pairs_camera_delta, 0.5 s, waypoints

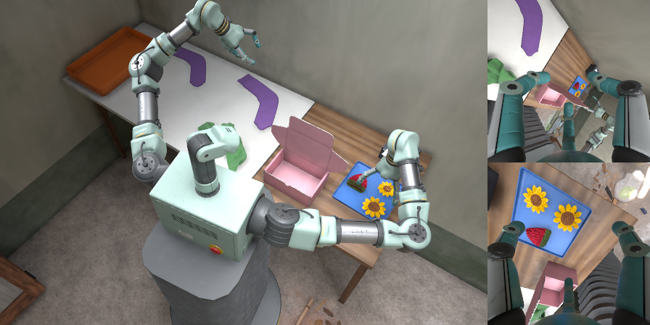R 496 78 1359, 3 58 82, -64 63 -43, 142, tips 0 -80 147, 69 40 147, -69 40 147. L 25 -404 1416, 62 38 69, 61 -78 -13, 66, tips 0 41 147, 35 -21 147, -35 -21 147. Base. Camera 1345, -2 -58 -81

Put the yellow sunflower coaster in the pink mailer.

R: position x=+2 y=+22 z=+27 rotation rx=+0.1 ry=+0.0 rz=+0.0 grip=-40 thumb thumb_x=+0 thumb_y=+17 thumb_z=+0 index index_x=-20 index_y=-12 index_z=+0 middle middle_x=+20 middle_y=-12 middle_z=+0 | L: position x=+0 y=+0 z=+0 grip=+1 thumb thumb_x=+0 thumb_y=+0 thumb_z=+0 index index_x=+0 index_y=+0 index_z=+0 middle middle_x=+0 middle_y=+0 middle_z=+0 | base forward=+0 left=+0 turn_left=+0.0
